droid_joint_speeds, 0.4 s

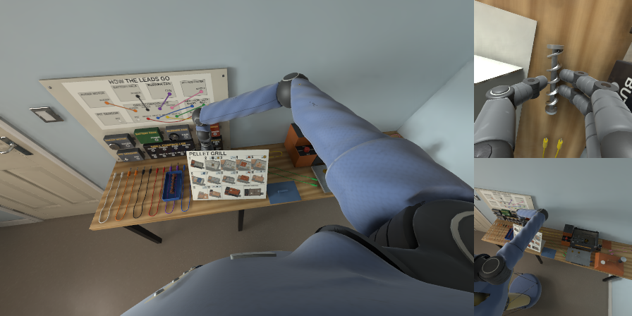R joints 81 16 -111 82 -66 -6 157, 777 -7 6, -1 0 -100, 100 -1 -1, 19, tips 0 -21 176, 15 20 178, -15 20 178. Torso joints 872. Base. Head -14 52. Camera 133 -22 851, 60 -15 -79, -25 -97 0

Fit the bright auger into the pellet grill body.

[0.14, 0.35, 0.00, 0.38, -0.04, -0.01, -0.02, 0.98, 0.000, 0.000, 0.000, 0.000, 0.000, 0.000, 0.000, 0.000, 0.000, 0.001, 0.000, 0.000, -0.002, 0.00, 0.00]
